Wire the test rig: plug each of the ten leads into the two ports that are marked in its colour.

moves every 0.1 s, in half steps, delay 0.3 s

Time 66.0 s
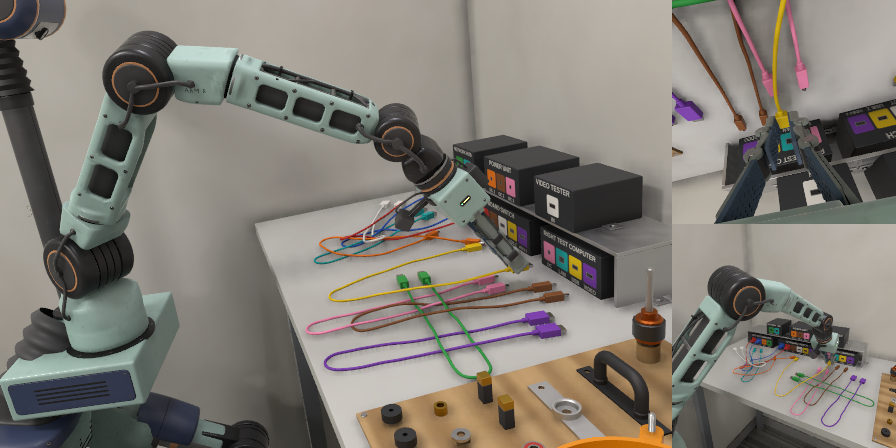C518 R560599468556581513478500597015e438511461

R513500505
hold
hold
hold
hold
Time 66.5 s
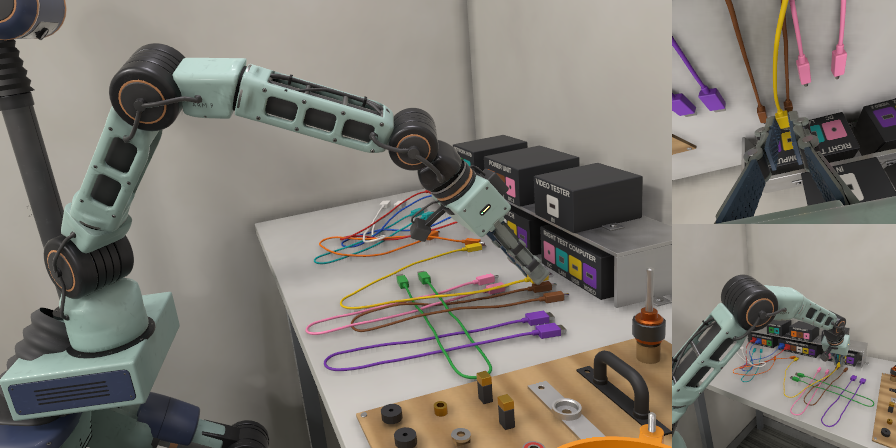C518 R564599464557581513477500597015e441514459

R524498507
R548498512
R546502512
R530500507
R526498504
R526500506
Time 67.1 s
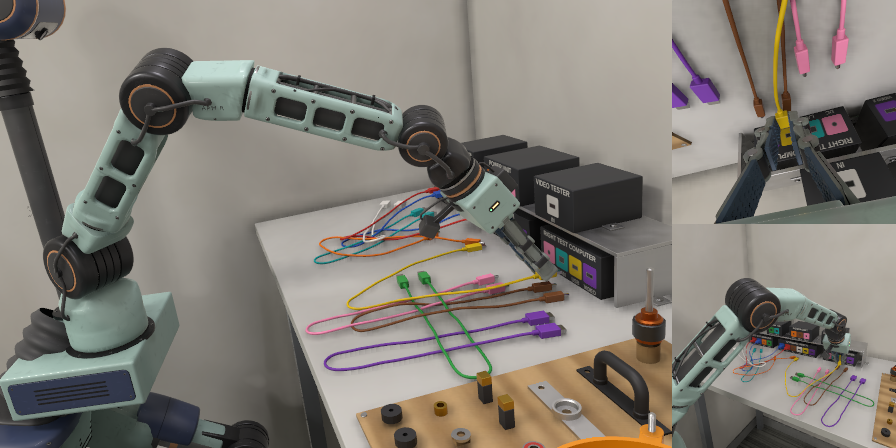C518 R570599465556581514477500597015e447518460

R524500507
R528500508500500498500
R526502506
hold
R517500504
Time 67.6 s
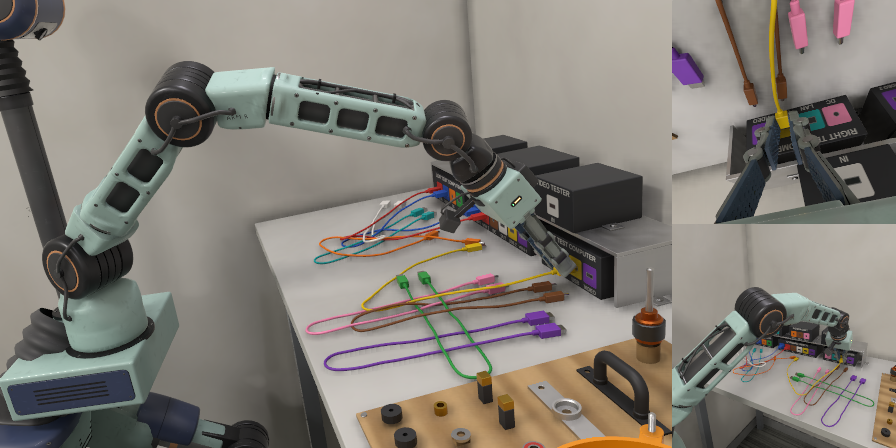C518 R575599466555582513477500597015e452523462

hold
R515500505
R509500502
R500500500501500494510
R500500500501500496506
hold
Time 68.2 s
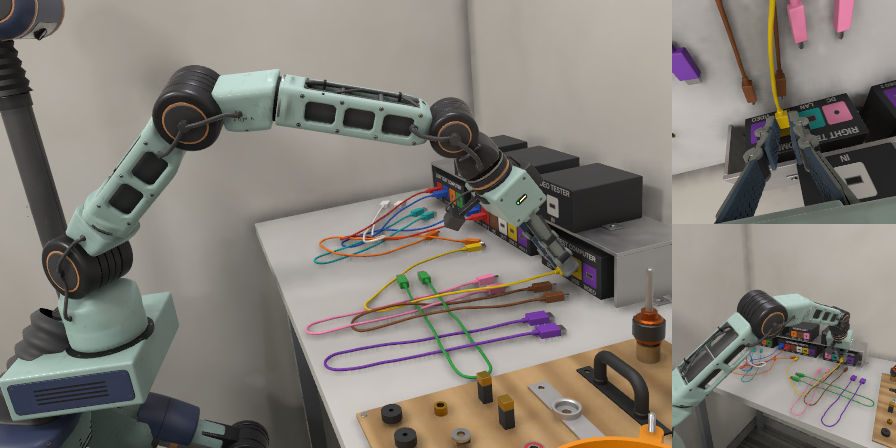C518 R576599466555583513477500597015e452523462

hold
R496498499
R484478502
R464464506
R435474521
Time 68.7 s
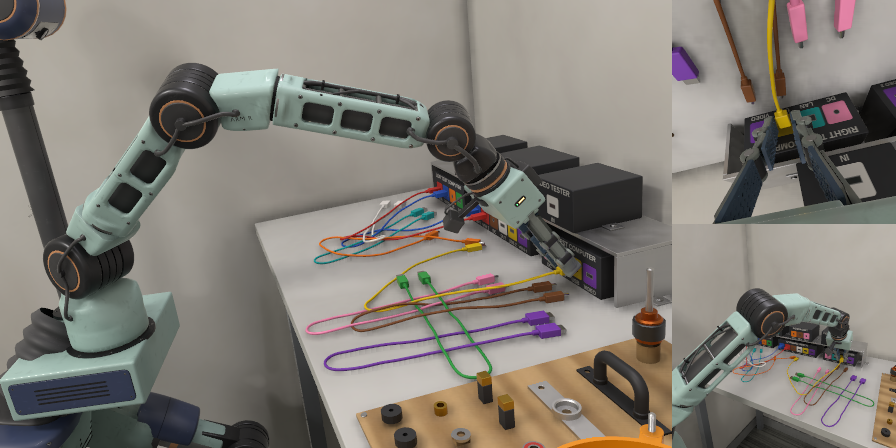C518 R576599466557581514477500597021e451522461

R411500534
R400514539
R402514538
R420512535500498502500
R438510526
